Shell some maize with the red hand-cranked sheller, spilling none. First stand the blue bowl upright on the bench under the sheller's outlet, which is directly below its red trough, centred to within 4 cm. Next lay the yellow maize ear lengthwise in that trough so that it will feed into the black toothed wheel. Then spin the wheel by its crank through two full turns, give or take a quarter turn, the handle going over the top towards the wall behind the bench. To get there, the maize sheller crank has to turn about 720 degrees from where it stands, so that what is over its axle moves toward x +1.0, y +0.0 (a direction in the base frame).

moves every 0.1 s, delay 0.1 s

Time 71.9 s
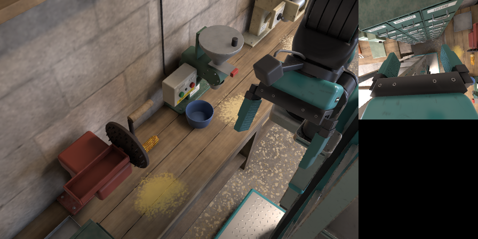C552 R537599315466579449426511566094e597576404

hold
R491499502497507496500
R477498504492519489500
R465500509487528484500
R459502514484533481500
R459506520482535480500
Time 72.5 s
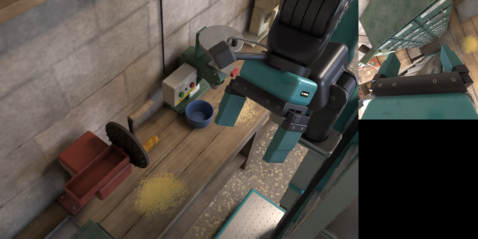C552 R526598318464578449453532582094e594576402

R461510523481536480496
R466513526481536481500
R468517527481535482497
R473521530480535482500
R477524531480535483500
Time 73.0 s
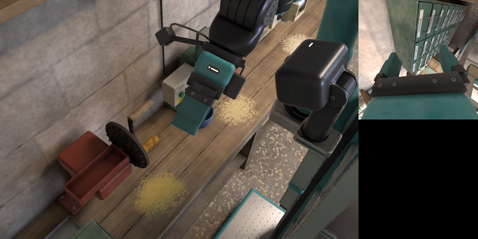C552 R506606332456573448528566569088e590576403

R480527532480534484500
R482530533480535484496
R485532533480534485500
R488534532481534487500
R490537534480534487500
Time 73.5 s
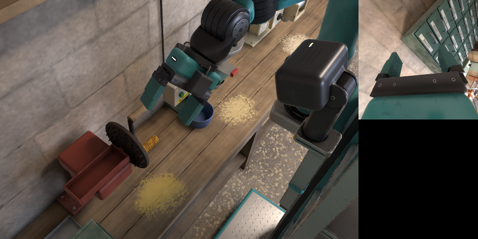C552 R496622350444568453575566506084e593576407

R492536532480533488496
R493538532480533489500
R495539530481533490500
R496540531480533490500
R498540532479533491495
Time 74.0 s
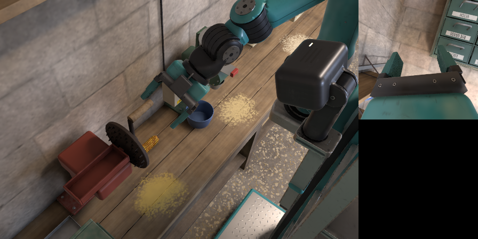C552 R492643368432566467568539438080e592576408

R499541532478534492500
R499542531478533492500
R500542532478533493500
R501544533478534494496
R503544533478533495500
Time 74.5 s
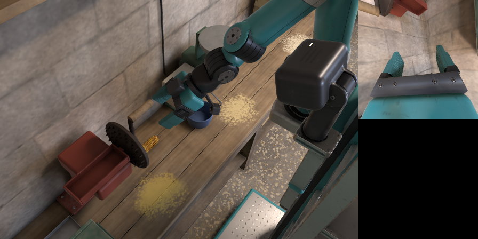C552 R492666385426565485517496402071e583577406

R503544533477533495497
R504543533477533496500
R505545533477533497500
R507543533478532498500
R508544535477533499495
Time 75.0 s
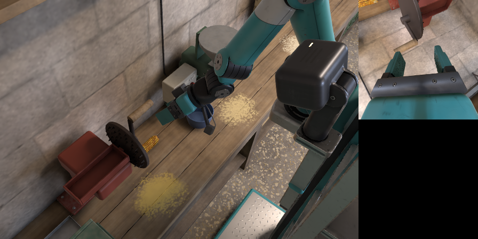C552 R494690403426568502458456421068e564584404

R508543535477533500500
R508542535478532501500
R510542535478532501500
R512542536478532502496
R512540534479531503500
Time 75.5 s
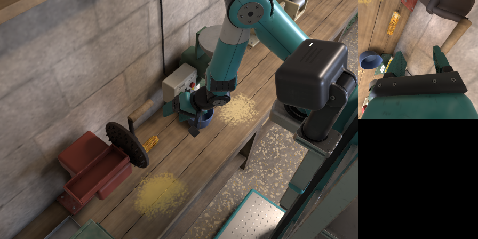C552 R499714423431571516427434482059e541599409

R513542534479532503497
R514541534480531504500
R516542534480531505500
R516541532480531505500
R517542532480531505496
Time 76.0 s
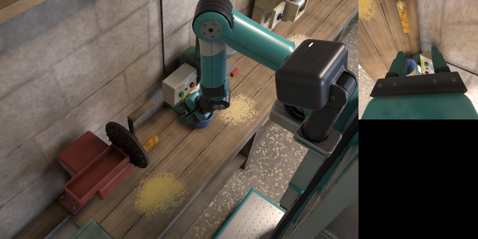C552 R507737441439574526443435550056e525621424

R518541531482531506500
R519541531482531507500
R519541530482530507500
R520542530483531508500
R520539527484530508500
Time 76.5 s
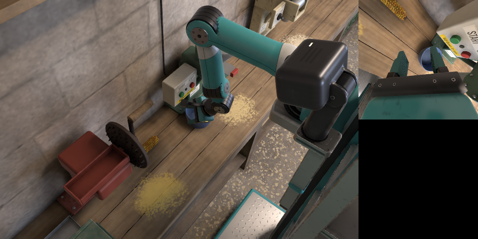C552 R517760459447578533493457590052e523644447

R520538526484529508497
R517531521487524507497
R514525516490519506500
R509514509494511504500
R504506503497505501500
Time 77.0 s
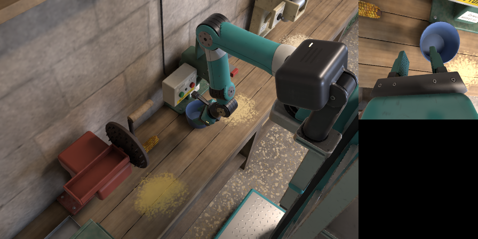C552 R526777470452579537540482590049e532662465

hold
R499499500
hold
R498505502
R496513505
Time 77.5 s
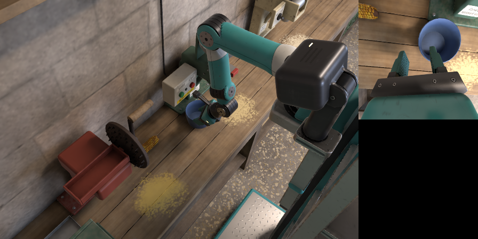C552 R527778471453580537542483589049e533663467

R494520507
R493523508500500500492
R492524508
R493523508500500500487
R494520507
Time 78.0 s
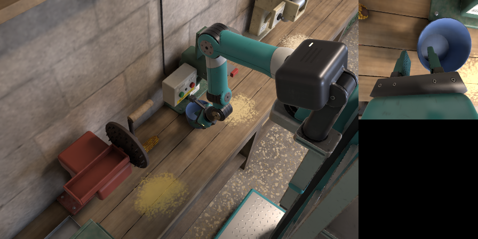C552 R523790475453580537542483589036e535673467

R495517506
R496511503
R498505501
R500501500
R501500500500500500464
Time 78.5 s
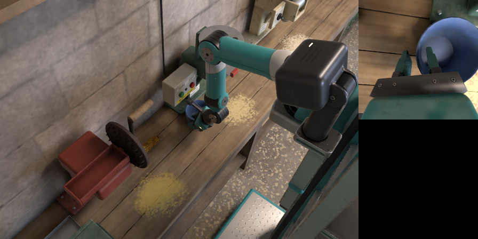C552 R521796477453580537542483589036e536679467

hold
hold
hold
hold
R500494500
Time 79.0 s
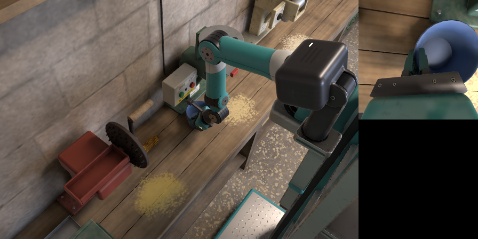C552 R521796477453580538542483589009e536679467

R500485500
R499480500
R499481500
R500486500
hold
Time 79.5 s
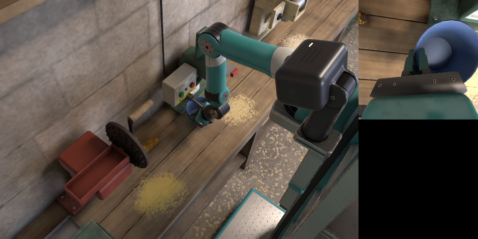C552 R521788477453580537542483589009e535672468

hold
R499501498501499500500
R495501486501496500500
R490502471500492500500
R486503459500489500500
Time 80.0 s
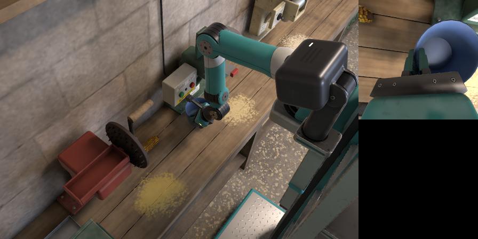C552 R519788473451580536538482591009e533671466

R483503452500487500500
R483501449500486500500
R483501448500486500500
R484501450500486500500
R483500450500486500500
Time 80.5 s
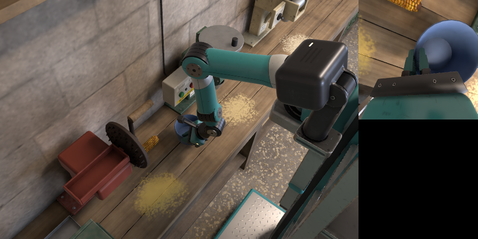C552 R510789446444580523515482597009e520674444

R483500448500485500500
R483500449500485500500
R483500448500485500500
R482499449500486500500
R481499450500486500500
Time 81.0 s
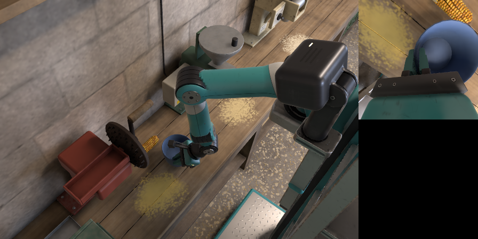C552 R501789418440580507487482598009e514673417

R480500452500487500500
R478500452500488500500
R475499452500489500500
R472499456500491500500
R468499457499492500500
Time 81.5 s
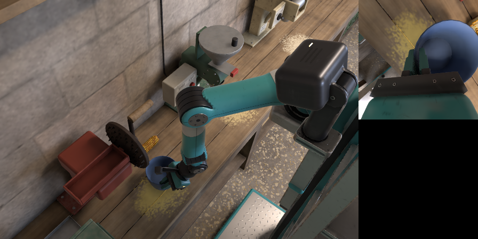C552 R488789392440580493465482592009e515671395

R467499462500494500500
R462500465500495500500
R459503469500497500500
R458506474500497501500
R458508479
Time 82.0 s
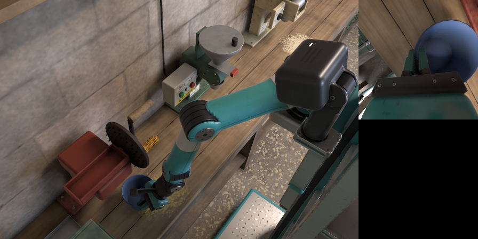C552 R468790372441580487457482588009e518674385

R460510485500498500500
R467509491500498500500
R475508497
R487508500
R496509501500500500525
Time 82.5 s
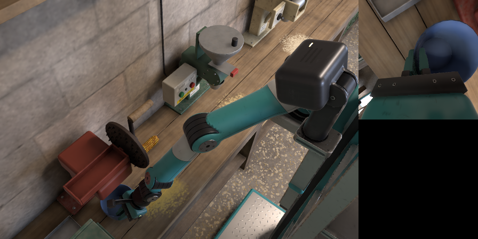C552 R450795366442580485454482587009e521689386

R500506501
hold
hold
hold
hold
R506487500503499505500
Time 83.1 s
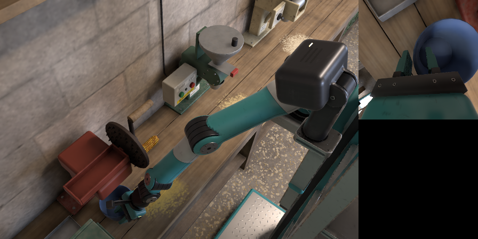C552 R450797366442580485454482587034e522693386

R514474501506498509500
R523463502507497510500
R529463508507495509506
R536476517504493504500
R541497528502493497505
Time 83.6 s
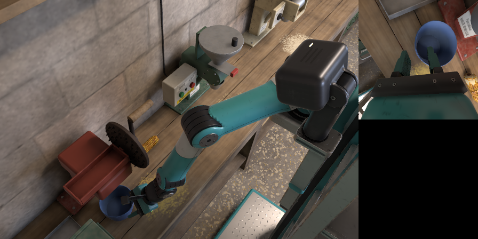C552 R461782369431572489452467581040e519674380

R540510534500493494500
R537515537500494492506
R534515541501494492500
R532512543502494492506
R528510548502494492500
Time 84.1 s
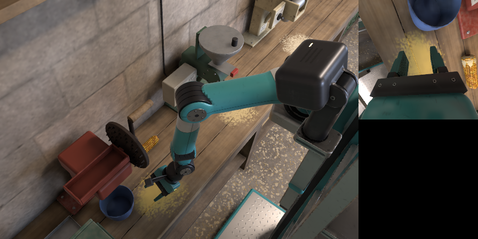C552 R481787389442580483439472574057e514669398

R521507549502494492506
R513504551502495492500
R506500553502495492506
R498498554503496493500
R492496553503497493503
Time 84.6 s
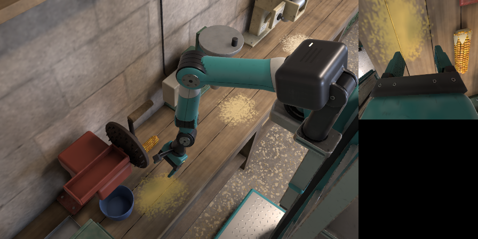C552 R489789417456588481428479567069e515669429

R486496552504498494500
R482496550504499495500
R480497546504500495500
R480498542504501496500
R485498531
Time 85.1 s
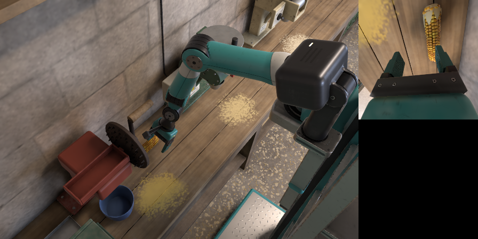C552 R481788444466593486425482563072e520667445

R490498521502500499500
R494499512501500499500
R496500506
hold
hold
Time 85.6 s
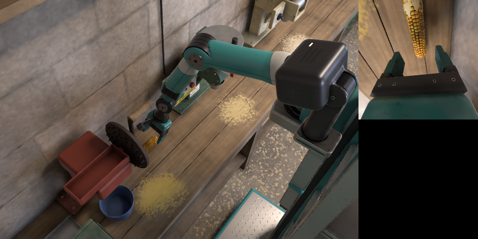C552 R477787452468594488425483563072e522669449

R500500500
hold
R499501500
R495508497498500502500
R491515494496500504500
R489520493495500504500
R488522493495500504495
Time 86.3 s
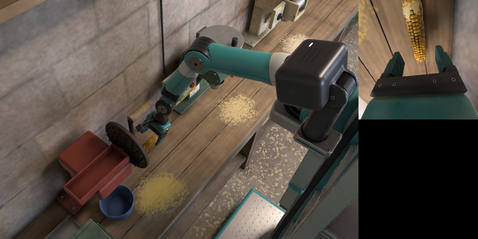C552 R474791451466593485425482564072e523674449

R488522493496500503500
R489520494498500503497
R491518494498500502500
R493515494
R495508497
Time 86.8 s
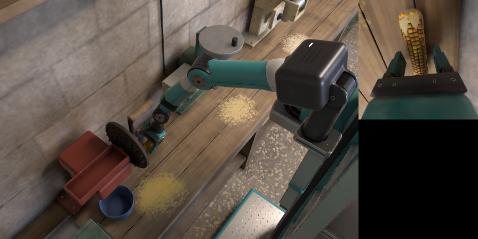C552 R468802448461590479426483565064e526691447

R498503499
hold
R501500500500500501460
R500500500500500501460
R500500500500500500460
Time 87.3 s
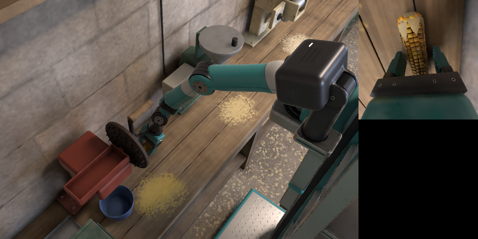C552 R467804447460589479426482565052e527694446

R500500500500500500490
R500499500500500500490
R500491500500500500490
R500482500
R499479500
